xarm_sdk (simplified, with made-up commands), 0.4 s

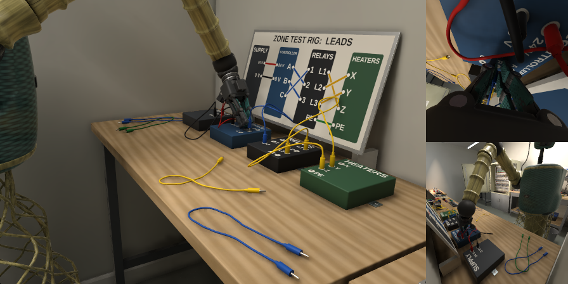R 823 -104 926, 3 -62 -78, 100 5 0, 10. Base. Camera 194 -1133 1230, 42 86 -30, 90 -44 0
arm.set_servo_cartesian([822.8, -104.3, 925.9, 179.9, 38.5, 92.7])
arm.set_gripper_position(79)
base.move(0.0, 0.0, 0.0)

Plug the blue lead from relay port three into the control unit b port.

arm.set_servo_cartesian([823.1, -104.8, 925.7, 180.0, 24.6, 92.6])
arm.set_gripper_position(0)
